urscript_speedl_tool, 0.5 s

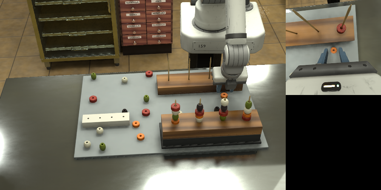R 254 980 1154, -2 93 38, 100 1 3, 36. Camera 1930, -3 65 76, 100 4 0

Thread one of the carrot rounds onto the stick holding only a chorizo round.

speedl(in_tool([-0.009, 0.000, 0.022, -0.02, 0.00, -0.01]), a=5)
rq_move(172)
